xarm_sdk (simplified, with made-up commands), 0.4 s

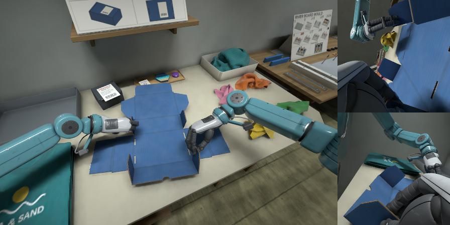R 413 -94 860, -49 23 -84, 0 96 27, 0, tips 18 39 123, 24 51 125, 9 51 125. L 518 151 854, 56 -21 -80, 0 97 -25, 0, tips 14 -40 123, 18 -52 125, 6 -53 125. Base. Head 0 47. Camera 160 0 1328, 68 0 -73, 0 -100 0
right.set_servo_cartesian([412.7, -94.2, 859.7, 162.4, -27.9, -171.3])
right.set_gripper_position(0)
right.move_thumb(18.0, 38.9, 123.5)
right.move_index(24.1, 50.5, 124.9)
right.move_middle(8.6, 50.9, 124.8)
left.set_servo_cartesian([517.6, 150.9, 853.7, -162.6, 32.6, -170.4])
left.set_gripper_position(0)
left.move_thumb(14.1, -40.5, 123.1)
left.move_index(18.2, -52.2, 124.6)
left.move_middle(5.7, -52.6, 125.4)
base.move(0.0, 0.0, 0.0)
head.move(-0.1, 47.1)

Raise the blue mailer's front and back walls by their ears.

right.set_servo_cartesian([425.8, -94.8, 849.4, 157.6, -30.9, -167.8])
right.move_thumb(20.0, 65.9, 110.5)
right.move_index(19.0, 34.5, 116.6)
right.move_middle(4.7, 38.3, 117.3)
left.set_servo_cartesian([504.0, 155.4, 845.3, -156.6, 42.1, -163.7])
left.move_thumb(18.0, -65.3, 111.2)
left.move_index(19.8, -35.1, 116.6)
left.move_middle(4.7, -39.6, 116.4)
base.move(0.0, 0.1, 0.0)
